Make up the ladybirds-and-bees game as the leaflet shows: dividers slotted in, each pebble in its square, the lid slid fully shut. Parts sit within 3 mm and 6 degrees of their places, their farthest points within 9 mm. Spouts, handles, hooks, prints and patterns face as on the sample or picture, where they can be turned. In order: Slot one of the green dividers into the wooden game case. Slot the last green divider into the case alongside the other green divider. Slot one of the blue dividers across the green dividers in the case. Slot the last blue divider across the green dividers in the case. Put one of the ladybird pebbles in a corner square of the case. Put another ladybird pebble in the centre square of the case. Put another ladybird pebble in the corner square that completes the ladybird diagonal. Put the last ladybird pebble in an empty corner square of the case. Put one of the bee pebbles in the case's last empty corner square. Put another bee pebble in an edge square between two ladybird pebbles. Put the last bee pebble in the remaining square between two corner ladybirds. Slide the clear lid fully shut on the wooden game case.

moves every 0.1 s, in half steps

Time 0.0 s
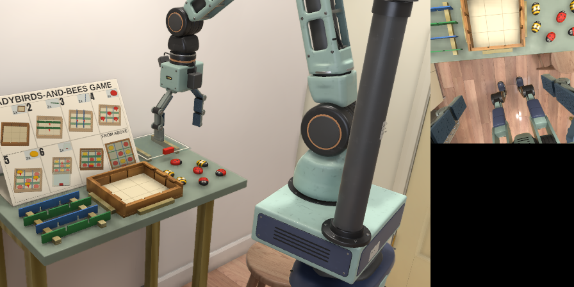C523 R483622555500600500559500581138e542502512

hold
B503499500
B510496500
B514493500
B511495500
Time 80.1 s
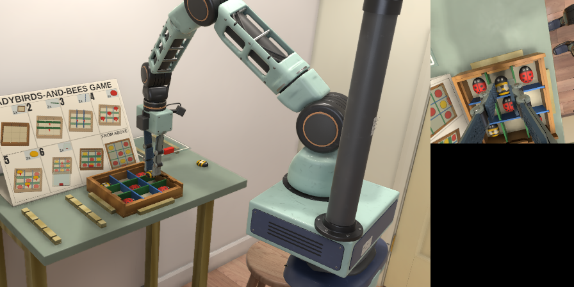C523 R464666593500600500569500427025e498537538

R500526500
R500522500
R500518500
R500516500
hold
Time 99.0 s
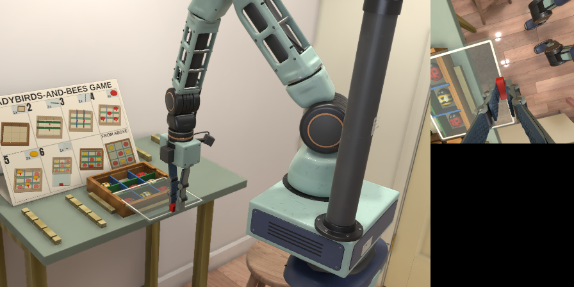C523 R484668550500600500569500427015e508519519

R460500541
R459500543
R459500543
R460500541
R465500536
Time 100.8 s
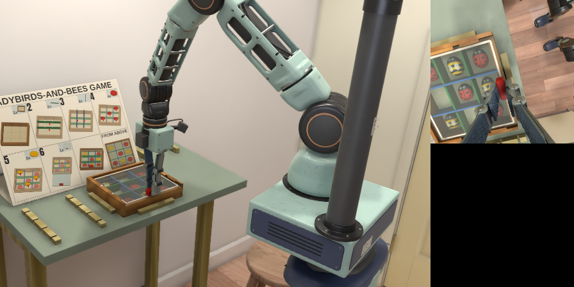C523 R467668567500600499569499427016e499528524

hold
hold
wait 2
R500500500
R500492502
R497482504502500502500
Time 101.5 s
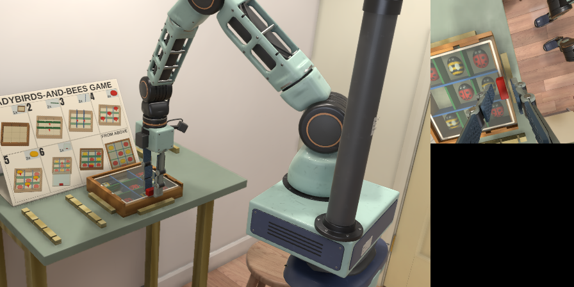C523 R467667567501600499569499427036e499528524

R498460502
R503440496
R513428486
R525428474
R533430464
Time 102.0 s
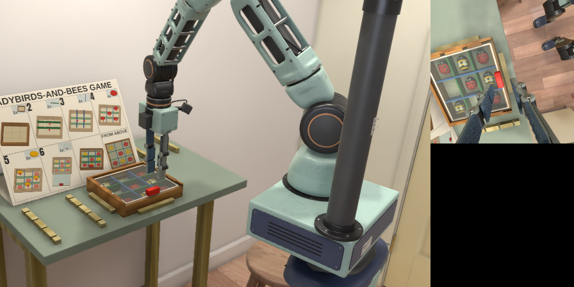C523 R469651565499600500569501427036e509518518

R538436458
R535450464
R530460469
R520472479
R510482488
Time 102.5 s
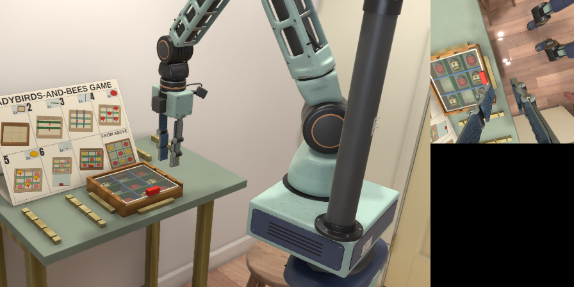C523 R478638556499600501569501427036e523507510

R505494495
hold
hold
R500500500
hold
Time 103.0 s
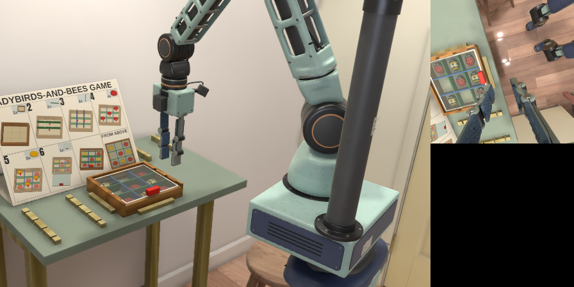C523 R479637555499600500569501427036e524507509

hold
hold
hold
hold
hold
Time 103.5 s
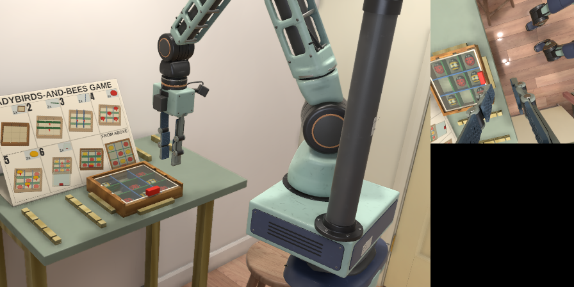C523 R479637555499600500569500427036e524507509

done
